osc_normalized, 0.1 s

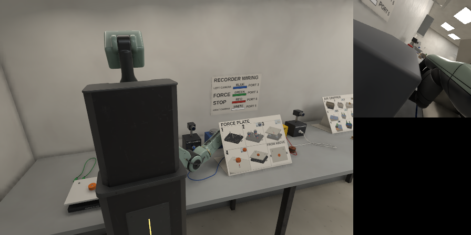R 339 -800 858, 8 -44 -89, -8 -90 44, 0, tips 23 42 128, 24 69 130, 8 54 76, -13 52 68. Base. Camera -604 29 1480, 90 -27 -34, -30 -95 -3

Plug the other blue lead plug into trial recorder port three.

[0.007, -0.001, -0.004, 0.000, 0.000, 0.000, 1.00, 0.000, 0.000, 0.000, 0.000, 0.000, 0.000, 0.000, 0.000, 0.000, 0.000, 0.000, 0.000, 0.000, 0.000, 0.000]
